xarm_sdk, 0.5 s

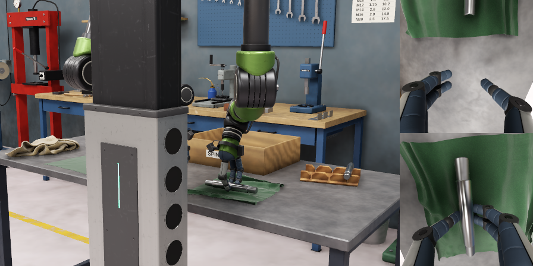R 272 -30 25, 6 0 -100, 100 8 6, 17, tips 0 -17 144, 12 18 146, -12 18 146. L 252 173 62, 22 0 -98, -98 0 -22, 52, tips 0 35 145, 12 -34 147, -12 -34 147. Base. Camera -1011 -862 458, 79 59 -17, 60 -80 0
right.set_servo_cartesian([272.4, -30.0, 24.7, 176.8, 0.1, 94.6])
right.set_gripper_position(118)
right.move_thumb(0.0, -16.8, 144.1)
right.move_index(11.5, 17.9, 145.9)
right.move_middle(-11.5, 17.7, 145.9)
left.set_servo_cartesian([251.9, 173.3, 62.2, -167.2, 0.0, -90.0])
left.set_gripper_position(351)
left.move_thumb(0.0, 34.9, 145.3)
left.move_index(11.5, -34.3, 146.8)
left.move_middle(-11.5, -34.2, 146.7)
base.move(0.0, 0.0, 0.0)

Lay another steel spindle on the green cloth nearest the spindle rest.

right.set_servo_cartesian([272.9, -29.7, 19.3, 178.4, 0.1, 94.6])
right.set_gripper_position(19)
right.move_thumb(0.0, 11.2, 129.1)
right.move_index(11.5, -4.1, 135.9)
right.move_middle(-11.5, -5.3, 135.9)
left.set_servo_cartesian([251.6, 173.2, 62.3, -167.2, 0.0, -90.0])
left.move_thumb(0.0, 35.1, 145.3)
left.move_index(11.5, -34.5, 146.4)
left.move_middle(-11.5, -34.4, 146.9)
base.move(0.1, 0.0, 0.0)
